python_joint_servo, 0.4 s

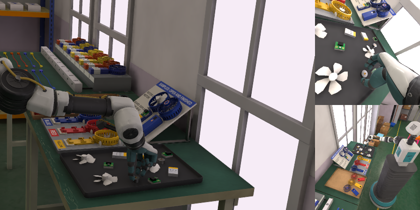R joints 8 57 65 85 -58 -52, 406 -593 29, 0 0 -100, 93 35 0, 36, tips 15 21 125, 24 72 125, 6 72 125, -10 40 66, -21 39 60. Torso joints 454. Base. Camera -484 -1575 645, 67 69 -28, 73 -67 9
arm.servo_j([0.140, 0.996, 1.129, 1.481, -1.012, -0.900])
arm.gripper.move(0.036)
arm.move_thumb(0.015, 0.021, 0.125)
arm.move_index(0.024, 0.072, 0.125)
arm.move_middle(0.006, 0.072, 0.125)
arm.move_ring(-0.010, 0.040, 0.066)
arm.move_little(-0.021, 0.039, 0.060)
torso.move(0.454)
base.move(0.000, 0.000, 0.000)

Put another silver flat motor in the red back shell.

arm.servo_j([0.155, 0.976, 1.104, 1.468, -1.012, -0.920])
arm.move_little(-0.022, 0.039, 0.059)
